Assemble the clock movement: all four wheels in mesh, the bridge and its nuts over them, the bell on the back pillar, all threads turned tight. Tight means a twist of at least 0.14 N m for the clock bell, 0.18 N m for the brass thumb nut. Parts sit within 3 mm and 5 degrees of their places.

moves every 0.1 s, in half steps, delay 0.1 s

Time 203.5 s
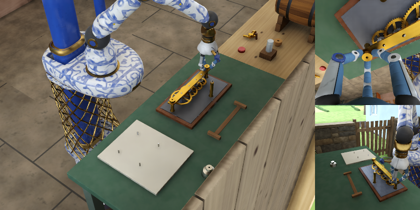C544 R550797613500600500403500525023t500478647i518510647m485509647e484688600

R501500498500588500500t500513496i487493494m510494494
R501500498500600500500t500517493i483490491m515489490
R498500499500606500500t500518491i482488489m517487488
R498498499500610500500t500519491i481487488m519486487
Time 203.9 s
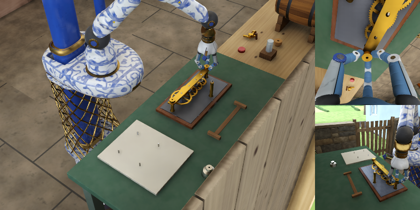C544 R550797613500600500445500583019t500481647i514510646m486510646e484687605

R498498499500608500500
R500498500502608501500i483487489m519485487e502498536
R500498500502610501500t500518491
R498498499499608502500
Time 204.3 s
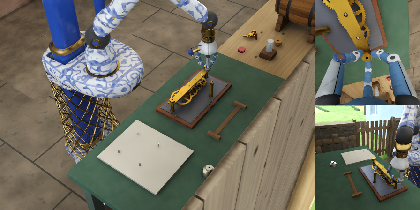C544 R551797613501600500523500597019t500481647i514509646m486510646e484686612

R498498499499608502500
R498500499500608500500m518483487
R498500499500608500500
R498500499500608500500
